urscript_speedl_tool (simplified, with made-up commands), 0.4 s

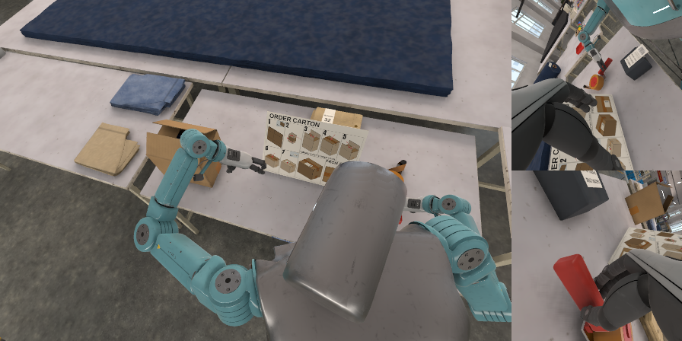R 477 1029 380, 9 94 33, -97 1 25, 17, tips 15 32 124, 22 63 126, 4 65 127. L -114 737 420, 5 98 18, -100 4 6, 96, tips 15 12 123, 22 -105 124, 4 -107 125. Base. Camera 1850, -9 87 49, 99 11 0

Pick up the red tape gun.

right: speedl(in_tool([-0.107, 0.000, -0.119, 0.00, 0.00, 0.00]), a=5)
right: rq_move(248)
right: set_thumb([0.000, 0.000, 0.000])
right: set_index([0.000, 0.000, 0.000])
right: set_middle([0.002, -0.003, -0.003])
left: speedl(in_tool([0.000, 0.000, 0.000, 0.00, 0.00, 0.00]), a=5)
left: rq_move(0)
left: set_thumb([0.000, 0.000, 0.000])
left: set_index([0.000, 0.000, 0.000])
left: set_middle([0.000, 0.000, 0.000])
set_base([0.000, 0.000, 0.000])
